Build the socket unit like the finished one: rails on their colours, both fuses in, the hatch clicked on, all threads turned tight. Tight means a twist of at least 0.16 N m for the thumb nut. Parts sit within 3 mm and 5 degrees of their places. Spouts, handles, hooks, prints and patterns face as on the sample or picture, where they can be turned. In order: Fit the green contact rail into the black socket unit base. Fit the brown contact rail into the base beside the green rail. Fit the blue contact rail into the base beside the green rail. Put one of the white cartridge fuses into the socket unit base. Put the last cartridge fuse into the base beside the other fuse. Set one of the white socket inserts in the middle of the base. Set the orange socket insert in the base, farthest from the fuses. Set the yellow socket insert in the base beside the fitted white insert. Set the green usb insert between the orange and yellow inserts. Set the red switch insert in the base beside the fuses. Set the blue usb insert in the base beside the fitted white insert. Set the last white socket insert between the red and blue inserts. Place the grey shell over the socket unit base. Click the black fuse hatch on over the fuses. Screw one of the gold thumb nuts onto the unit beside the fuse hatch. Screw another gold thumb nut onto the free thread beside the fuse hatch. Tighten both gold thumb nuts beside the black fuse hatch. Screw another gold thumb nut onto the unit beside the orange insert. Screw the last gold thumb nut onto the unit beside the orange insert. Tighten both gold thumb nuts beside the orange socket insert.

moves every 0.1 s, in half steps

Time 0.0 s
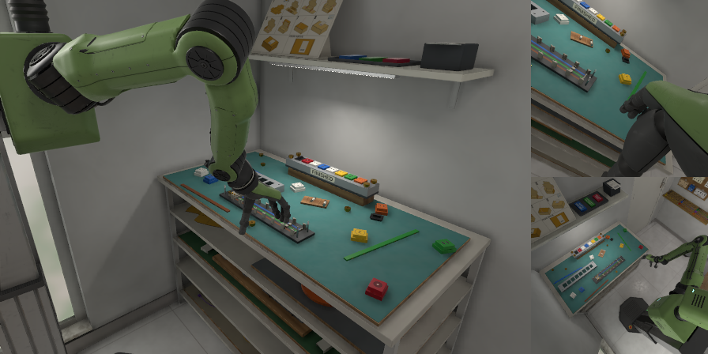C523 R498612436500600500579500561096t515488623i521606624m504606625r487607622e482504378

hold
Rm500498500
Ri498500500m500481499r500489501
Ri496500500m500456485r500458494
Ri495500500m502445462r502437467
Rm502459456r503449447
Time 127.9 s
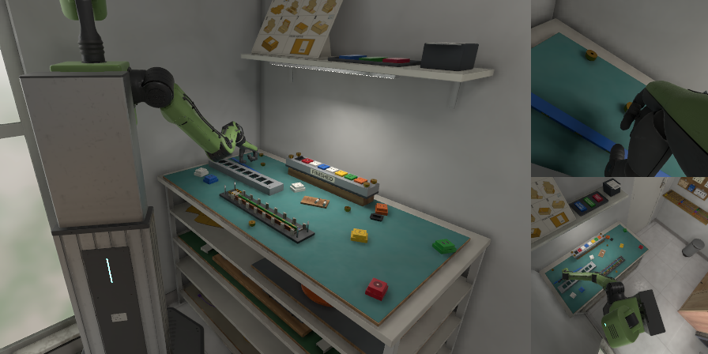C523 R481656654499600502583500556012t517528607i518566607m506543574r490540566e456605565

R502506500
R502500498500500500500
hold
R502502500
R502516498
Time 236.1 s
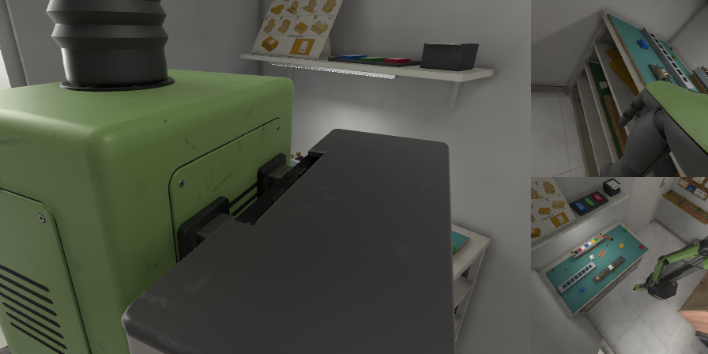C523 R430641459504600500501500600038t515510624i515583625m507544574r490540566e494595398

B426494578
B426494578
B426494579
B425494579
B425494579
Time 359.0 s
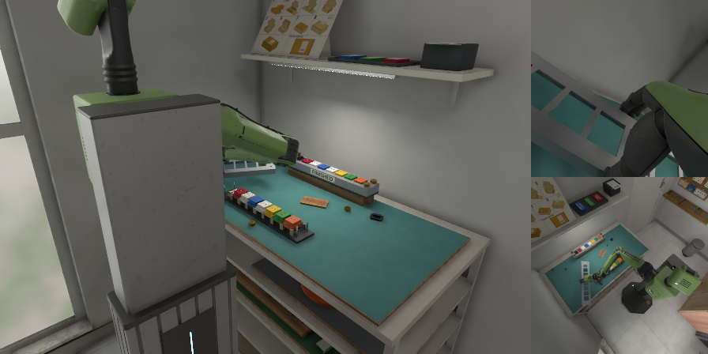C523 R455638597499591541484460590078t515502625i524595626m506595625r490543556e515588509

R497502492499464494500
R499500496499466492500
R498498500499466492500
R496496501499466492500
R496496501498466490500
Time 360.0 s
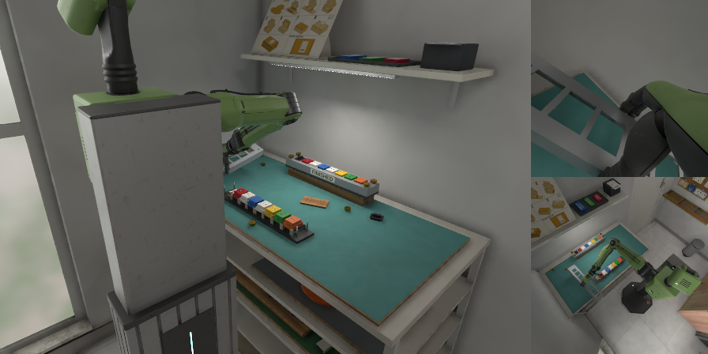C523 R453636596490594532427471562078t515502625i524595626m506595625r490543556e517557522

R493486497496466491500
R493486497496466491500
R493482495496466491500
R493482493496468491500
R492480491496468491500
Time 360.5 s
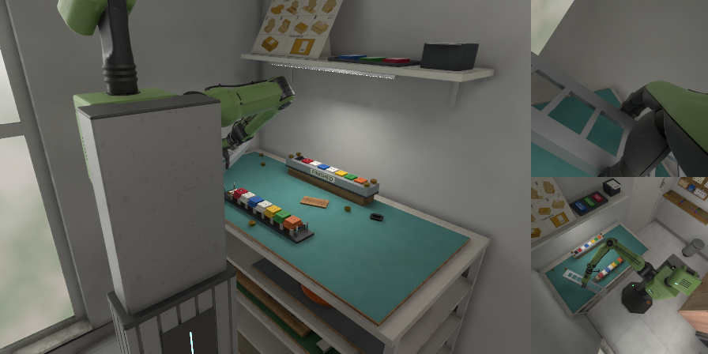C523 R451632595489596525409480536078t515502625i524595626m506595625r490543556e511546528

R492480491494466491500
R492478491494466491500
R492476491496466491500
R492474489496468491500
R490474488497468492500
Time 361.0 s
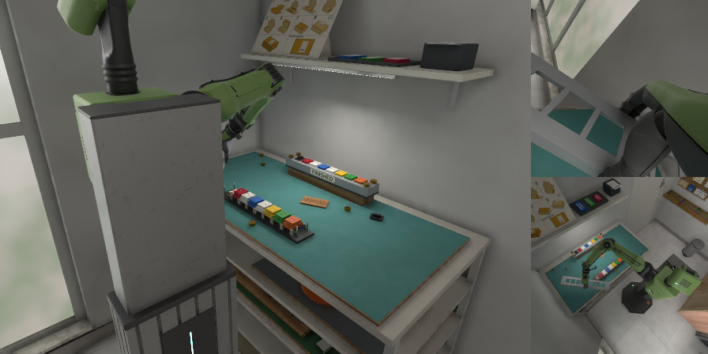C523 R449626592491598517401490505078t515502625i524595626m506595625r490543556e502537534

R490472488497466492500
R490470490494466491500
R490470488494466491500
R488470488497466492500
R488466488497466492500
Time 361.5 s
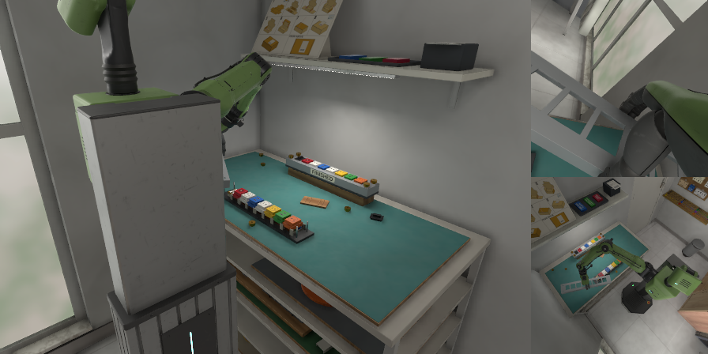C523 R446618588493599510404496473078t515502625i524595626m506595625r490543556e492529538

R487464486495466493500
R485464486495466493500
R486464488495466495500
R483462487495466495500
R483460487495466495500
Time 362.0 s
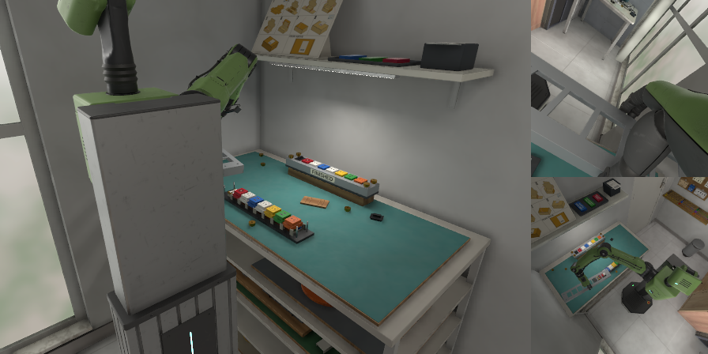C523 R442608585497600504418500443078t515502625i524595626m506595625r490543556e480523541

R481460487495466495500
R479460488495466495500
R479458486493466495500
R479460488493468495500
R482466489495474497500
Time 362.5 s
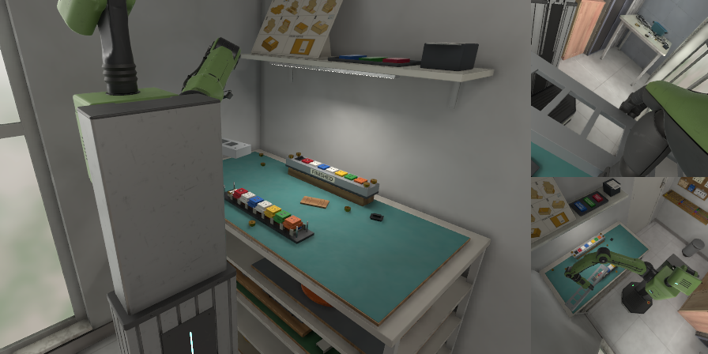C523 R437598581501600498439499421078t515502625i524595626m506595625r490543556e467519543

R486474492498482498500
R493486495498490500500
hold
Rt503537496
hold
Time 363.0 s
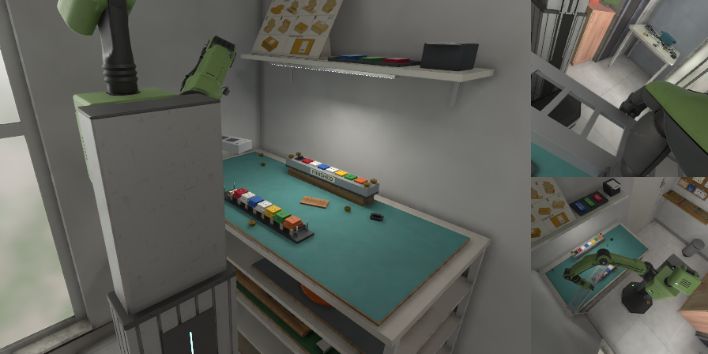C523 R435595581501600498445498417078t515502625i524595626m506595625r490543556e463517543

B499500499
B492500493
B478500481
R505496495 B464501468
B452502457
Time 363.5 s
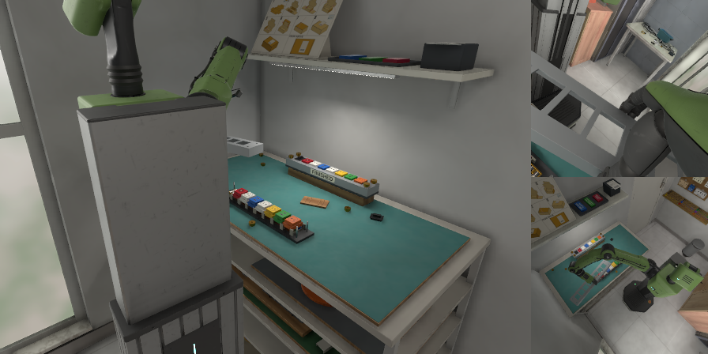C523 R452596572501600497439498421078t515502625i524595626m506595625r490543556e475517534

R511492492 B445503451
B443503450
B446502454
B454502462
B465501470
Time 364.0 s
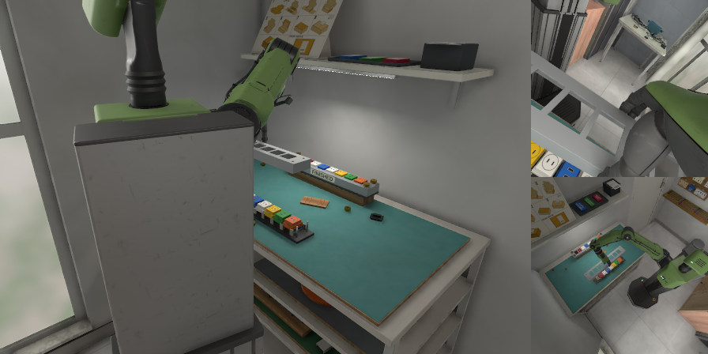C523 R495595541500600498426498433078t516502625i524595626m506595625r490543556e510518501

R494500503 B479501482
R493502505
hold
hold
hold
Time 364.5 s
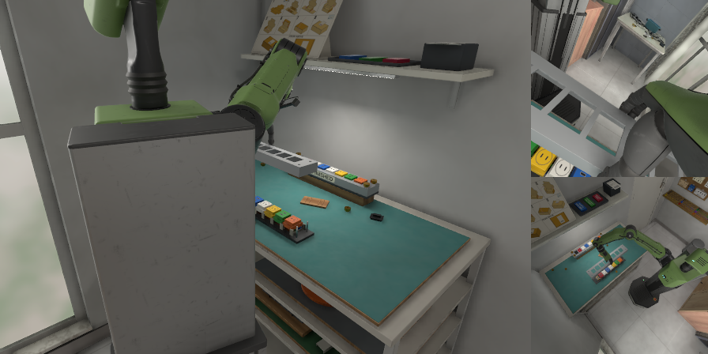C523 R498596538500600497425498434078t516502625i524595626m506595625r490543556e515517494

hold
R501496496
hold
Rt501537496
hold
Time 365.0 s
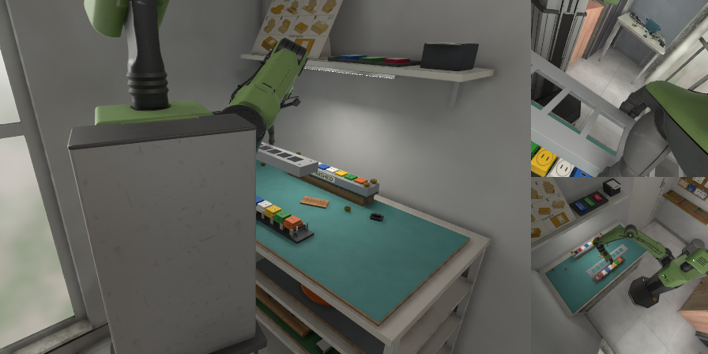C523 R498595538500600497425498434078t516502625i524595626m506595625r490543556e516517494

hold
R500500498
R500508500e500510500
R498520500e500522500
R500532500e500534500
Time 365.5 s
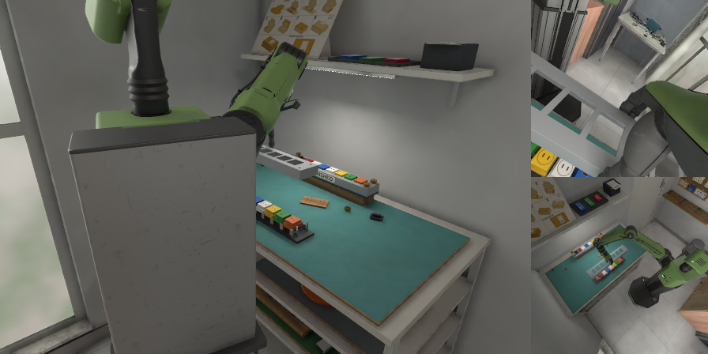C523 R498599538500600497425498434078t515502625i524595626m506595625r490543556e516520494

R500542500e500540500
R500550500e500546502
R498552500e500546502
R498548500e500546500
R498542500e500544500
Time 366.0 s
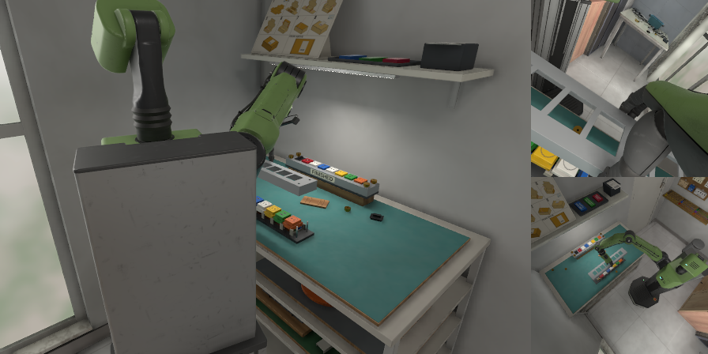C523 R498613538501600497425499434078t515502625i524595626m506595625r490543556e515532494

R500542500e500544500
R500542500e500544500
R500544500e500544500
R498544500e500544500
R498542500e500542500
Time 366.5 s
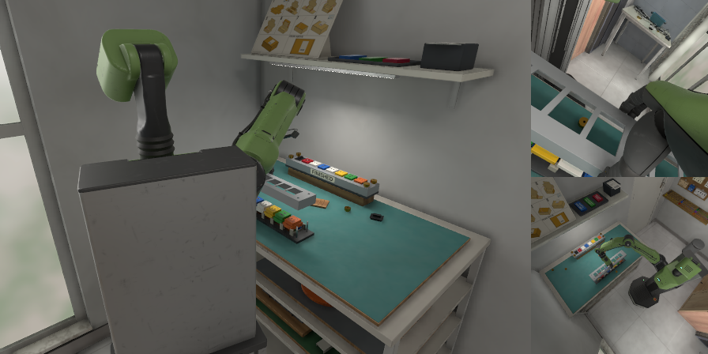C523 R498625538500600497425499434078t515502625i524595626m506595625r490543556e516545494

R498540500e500542500
R500542500e500544500
R500540500e500542500
R500532500e500538498
R498518500e500526498
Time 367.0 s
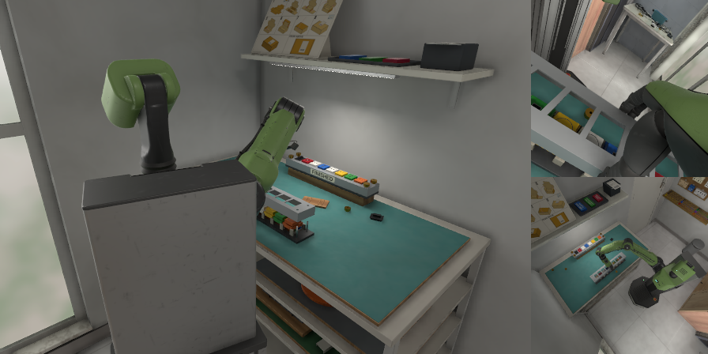C523 R498636538500600497425498434078t515502625i524595626m506595625r490543556e516557494

hold
hold
hold
hold
hold
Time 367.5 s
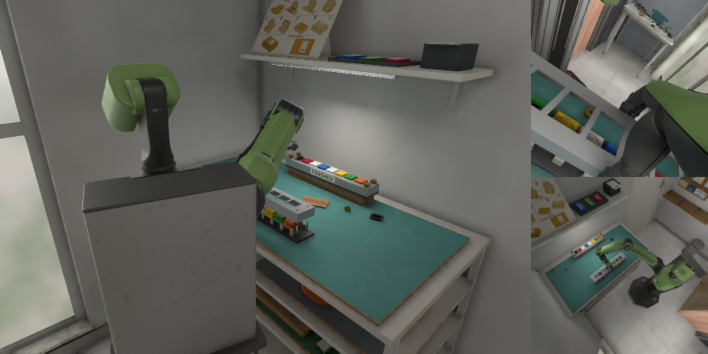C523 R498636538500600497425498434078t515502625i524595626m506595625r490543556e516558494

R504516497
R505530493
R503538493
R502538498502500498500
R500536498504500497500
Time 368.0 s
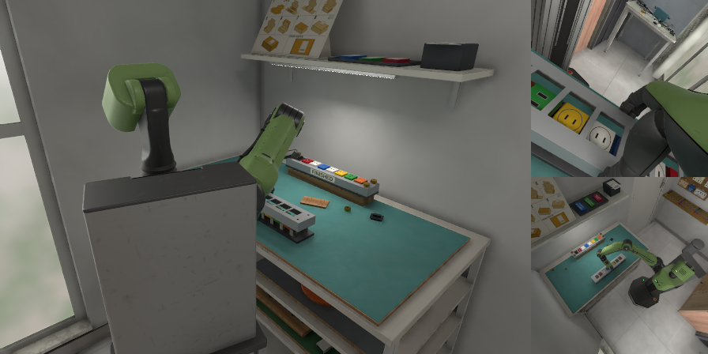C523 R499645537501600498425499434078t515502625i524595626m506595625r490543556e516561495

R498530498504500497500
R498518498
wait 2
R500498500
hold
R500502500
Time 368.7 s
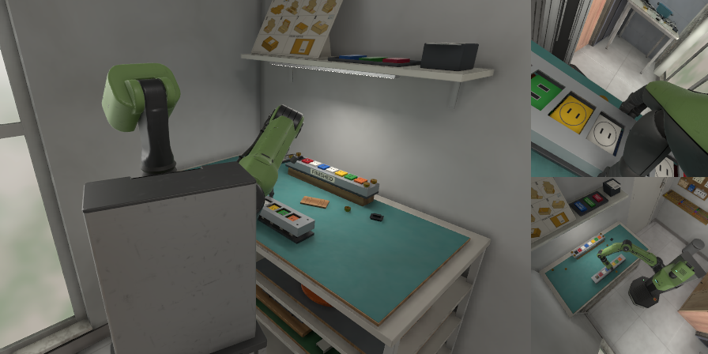C523 R499648537502600499425501434078t515502625i524595626m506595625r490543556e516562496

R500504500
R500506498502500500500
R498508498
R498510498502500498500
R500510500
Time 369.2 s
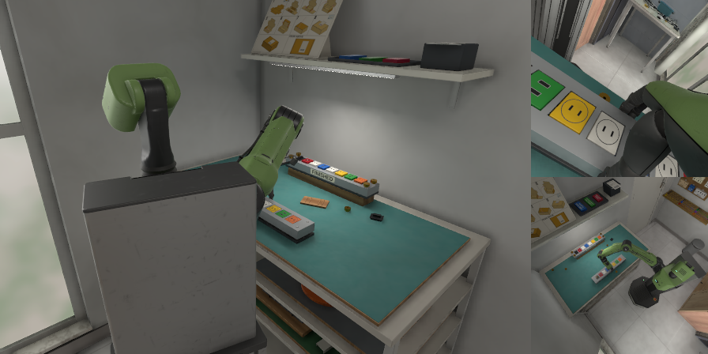C523 R499650536503600500425502434078t515502625i524595626m506595625r490543556e515563496

R500510500
R500508498
R498506498t500537496i499480500
hold
hold
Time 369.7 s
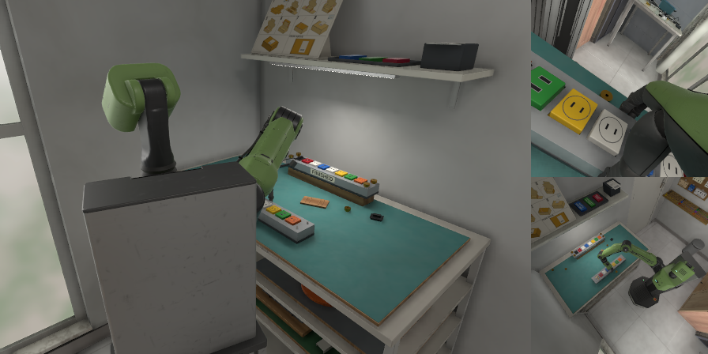C523 R499652536503600500425503434079t515501625i524595626m506595625r490543556e515564497

R500500500500500500500
Rt500528498i499485501m500485499
Rt500510501i500495501m500495500
Rt500499500i500501500m500501500
Rt500498500i500502500m500502500
Rt500498500i500503500m500503500
Rt500497500i500504500m500504500
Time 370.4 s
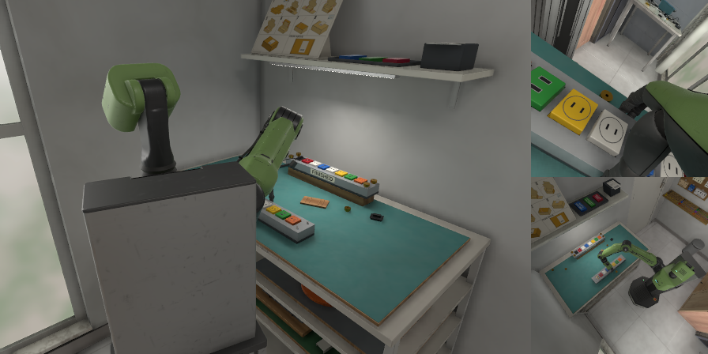C523 R499652536503600500425502434085t515498624i524597625m506597625r490543556e515564497

Rt500494500i500505500m500506500r500498504
Rm500504500r500497506
Rr500497507
Rr500499506
hold
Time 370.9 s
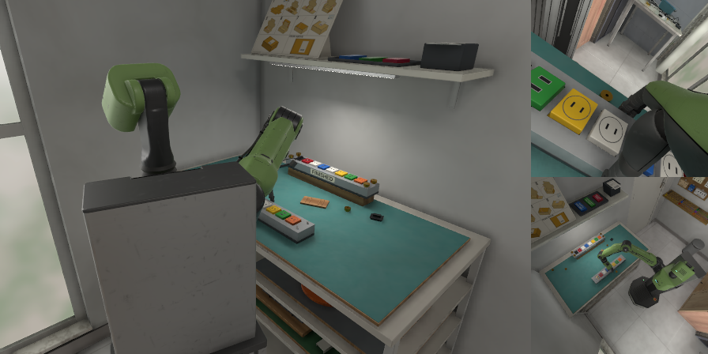C523 R499652536503600500425503434096t515492624i524602625m507602625r490540564e515564497

hold
R500482500498500500500
R500464500496500503500r500500501
R500460500496500503500
R500464500496502503500
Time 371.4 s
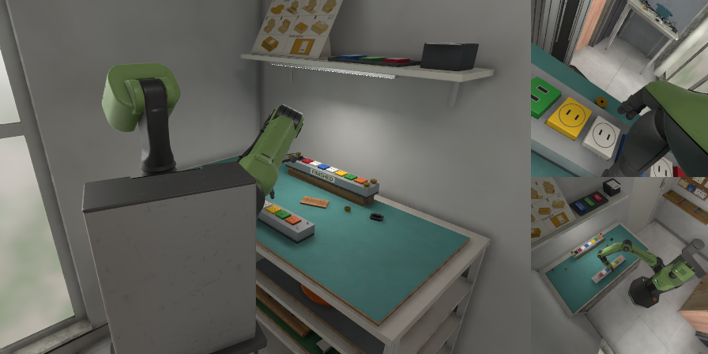C523 R499646536502600498425500434096t515492624i524602625m507602625r490540566e516562496

R500478500
hold
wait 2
Ri499500500m500499500
Rt500499500i497501500m499485499
Rt501497499i495502499m498457485
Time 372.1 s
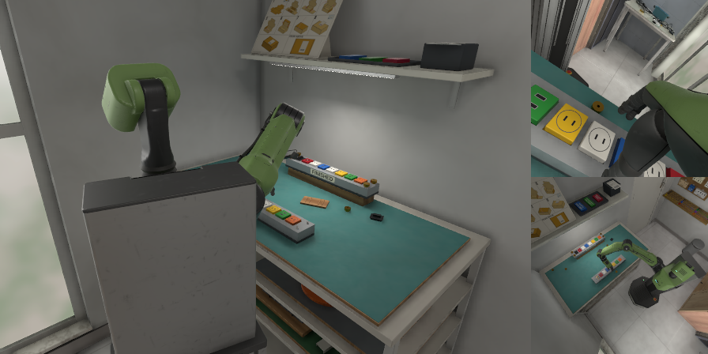C523 R499644536501600497424499435094t515492624i523602625m506598625r490540566e516561495

Ri493503498m499446461
Rt500497499m501461454
Rm501484466
hold
Rm500499495
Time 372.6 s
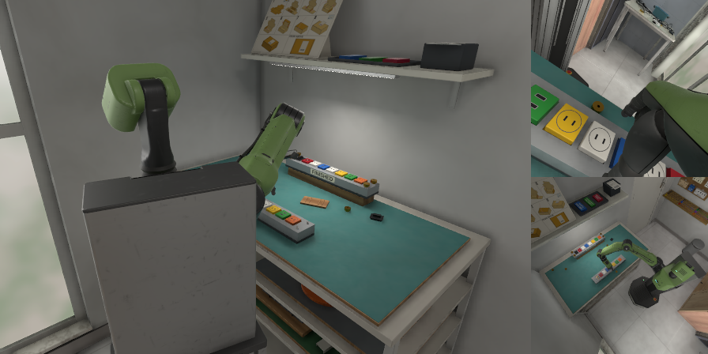C523 R499644536501600497424499435070t515488623i516601625m506544576r490540566e516561495

hold
hold
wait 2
R500494500e500492500
R500480500e500480500
R500466500e500466500
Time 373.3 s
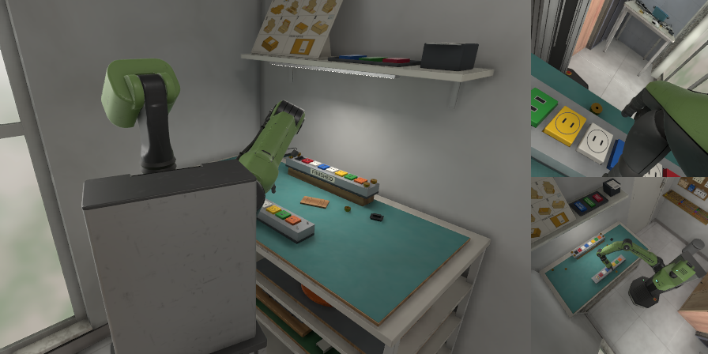C523 R499642537501600497424499435070t515488623i516601625m506543574r490540566e516559495

R500454500e500458500
R500444498e500452498
R498448498e500454498
R500458500e500458500
R500460500e500458500
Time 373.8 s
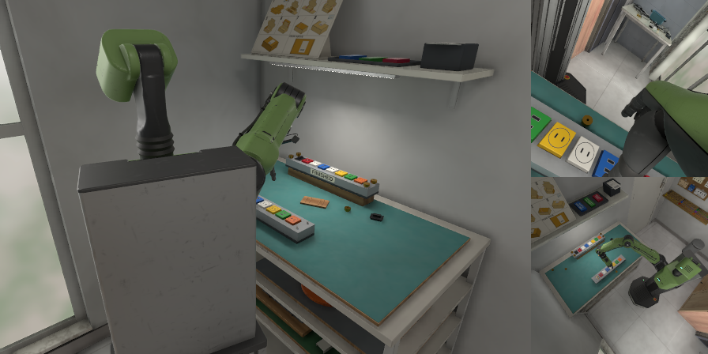C523 R499627537501600497424499435070t515488623i516601625m506543574r490540566e516547495

R500456500e500458500
R500456498e500458500
R500456498e500458500
R500464498e500460502
R500476500e498468502
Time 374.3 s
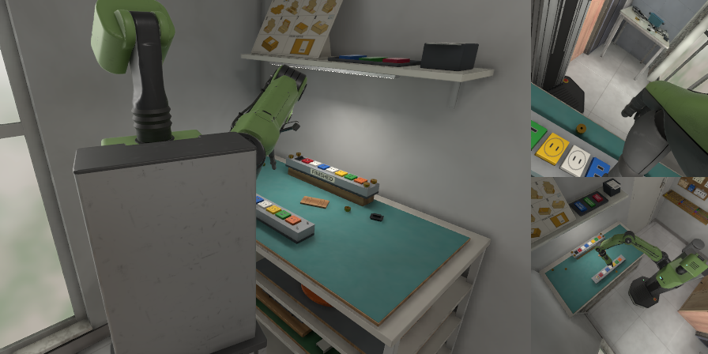C523 R499616536501600497424499435070t515488623i516601625m506543574r490540566e516535495

R500490500
hold
hold
hold
hold
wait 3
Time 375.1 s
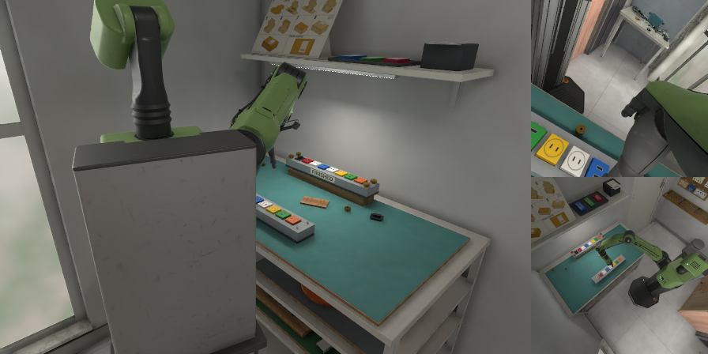C523 R499616536501600497424499435070t515488623i516601625m506543574r490540566e516533495

B499500497
B497500485
B493500467
R506498497 B490500452
B489500447
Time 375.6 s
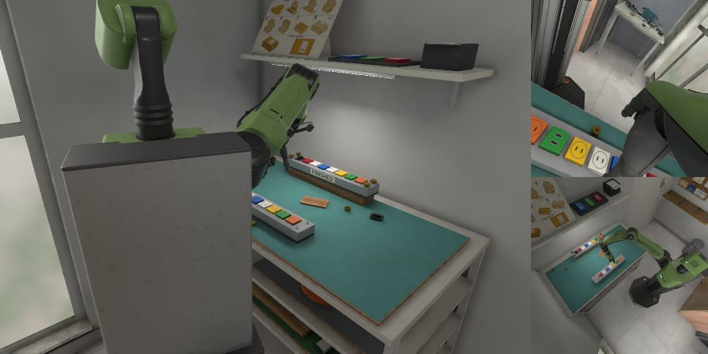C523 R510616531501600497420499440070t515488623i516601625m506543574r490540566e527533486

B490500450
B492500460
B495500476
hold
R496502503
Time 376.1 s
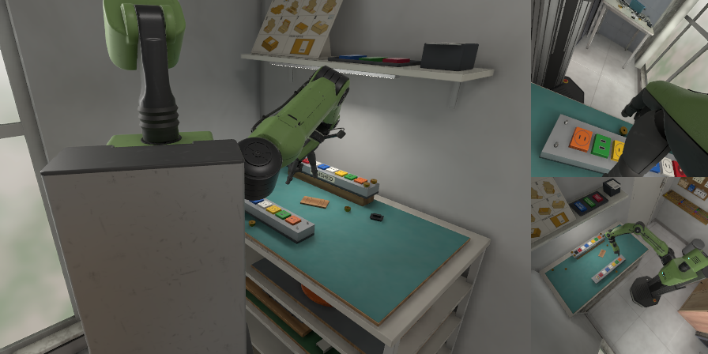C523 R532615517500600497412499453070t515488623i516601625m506543574r490540566e540533473

hold
R498500500
hold
hold
hold
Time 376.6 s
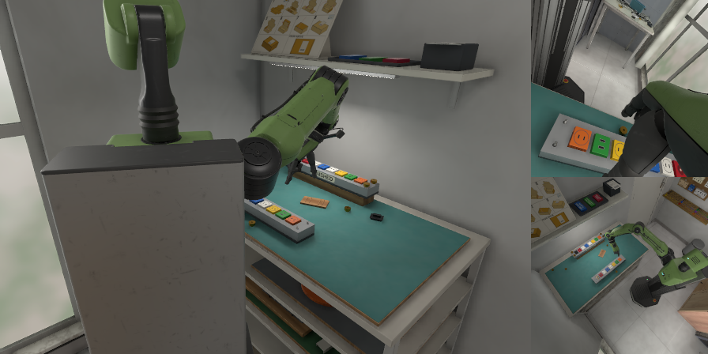C523 R532616517500600497412499453070t515488623i516601625m506543574r490540566e540533473

hold
hold
hold
hold
R508494509506506499500t500510501i499496500
R516488519512514500500t500517501i499489500
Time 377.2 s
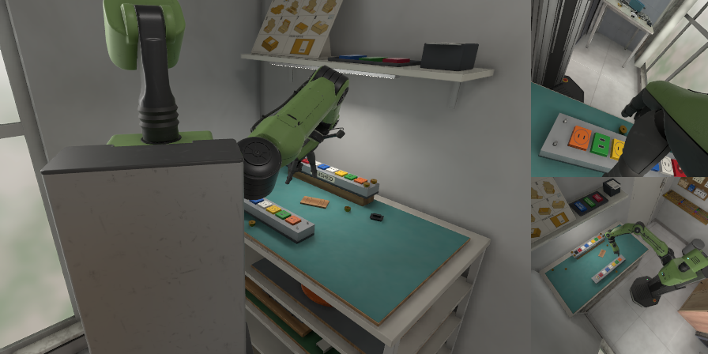C523 R532615518501600499411500454067t515490623i516600626m506543574r490540566e540533473

R525484528518522499500t500515501
R533482535520526500500t500513500
R535482536522528500500t500514500i500492499
R535482538522530500500t500513500i500488500
R537482538522530500500t500505500i500488500
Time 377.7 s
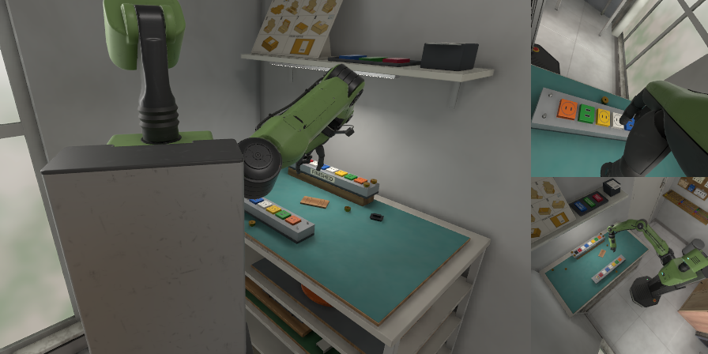C523 R541611528503598517403507478034t515514624i515583625m506543574r490540566e548531465

R539480536520530500500t500502500i500495500
R541480535521530502500t500502500i500496500
R541478535521530502500
R542478531519532503500i500496500
R544478531517532505500t501512498i501486498m500500498r500501498
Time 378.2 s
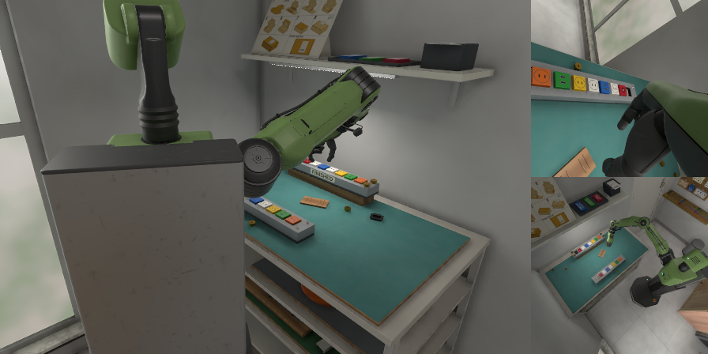C523 R553605538508594534401506508027t515517624i515575625m506543574r490540566e555532458

R544478529517532505500t500504500i500496500m500501500r500501500
R545478526517530505500t500499500i500503500
R547478524518530507500t500494501r500500501
R547478524518532507500m500500501
R547478522518532507500
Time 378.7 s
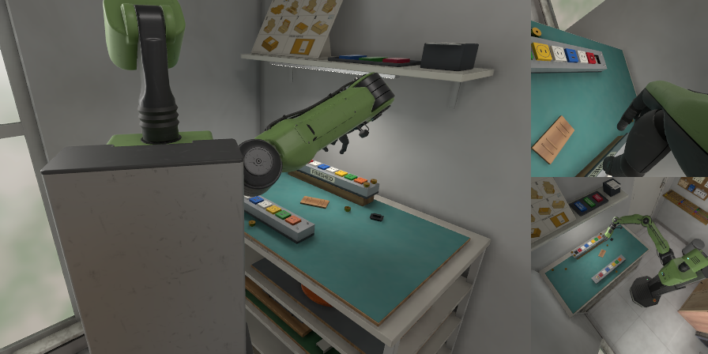C523 R564599544514589544406498535025t515519624i515574625m506544574r490541566e561535451

R548478520516530509500
R550478515516530509500e520516476
R549480513516532511500
R549480511516532511500
R551482511516530511500
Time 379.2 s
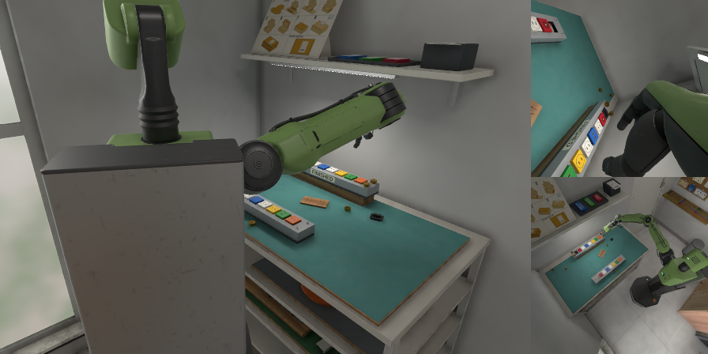C523 R580593549521583552424480561026t515518624i515575625m506544575r490541566e567539445

R552482509516530511500
R552484507517530513500
R552486505517530513500
R553486502517530513500
R553488499515530514500
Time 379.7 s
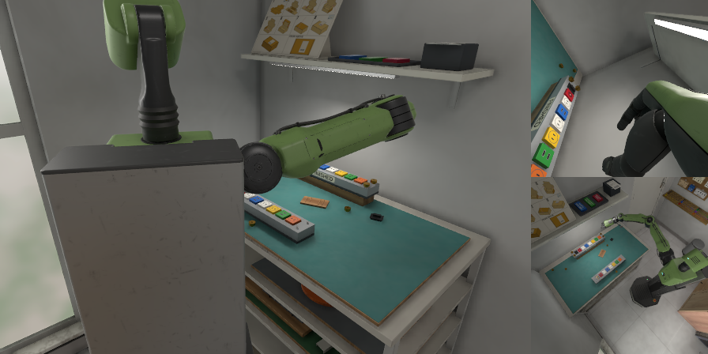C523 R595588551527577558447462576026t515518624i515575625m506544575r490541566e571545440

R552492497515528516500
R552494495517528515500
R554496494515530516500
R553496492515530516500
R551500489515528516500
